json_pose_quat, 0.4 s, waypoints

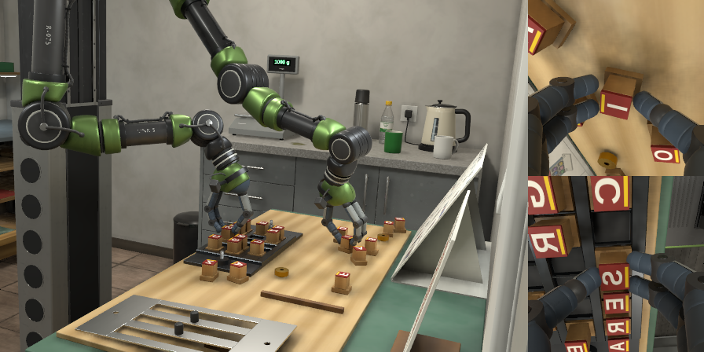R 375 -14 61, -4 3 -100, -100 -5 4, 19, tips 0 -19 145, 12 17 146, -12 16 147. L 635 108 44, 28 11 -95, -90 37 -23, 28, tips 0 23 145, 12 -23 146, -12 -21 146. Base. Camera 937 -1173 442, -37 91 -19, 92 39 5
{"right": {"position": [0.375, -0.014, 0.061], "rotation": [0.005, 0.725, -0.689, -0.026], "gripper": 0.019, "thumb": [0.000, -0.019, 0.145], "index": [0.012, 0.017, 0.146], "middle": [-0.012, 0.016, 0.147]}, "left": {"position": [0.635, 0.108, 0.044], "rotation": [0.148, -0.562, 0.813, -0.036], "gripper": 0.028, "thumb": [0.000, 0.023, 0.145], "index": [0.012, -0.023, 0.146], "middle": [-0.012, -0.021, 0.146]}, "base": [0.000, 0.000, 0.000]}

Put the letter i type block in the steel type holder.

{"right": {"position": [0.375, -0.014, 0.056], "rotation": [0.005, 0.724, -0.689, -0.026], "gripper": 0.004, "thumb": [0.000, -0.008, 0.141], "index": [0.012, 0.008, 0.143], "middle": [-0.012, 0.006, 0.143]}, "left": {"position": [0.634, 0.108, 0.043], "rotation": [0.148, -0.561, 0.814, -0.037], "gripper": 0.019, "thumb": [0.000, 0.020, 0.145], "index": [0.012, -0.016, 0.146], "middle": [-0.012, -0.018, 0.146]}}
